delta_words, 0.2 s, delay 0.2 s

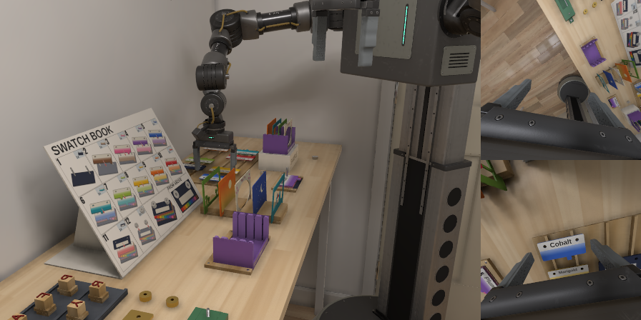R -80 443 1320, 0 100 1, -94 0 33, 110. L 166 54 746, 0 100 0, -44 0 90, 110. Base. Camera 494, 0 30 95, 100 0 0

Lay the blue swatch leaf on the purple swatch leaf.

R left 1 down 17 near 1 tipaway 0 L right 0 B500500500
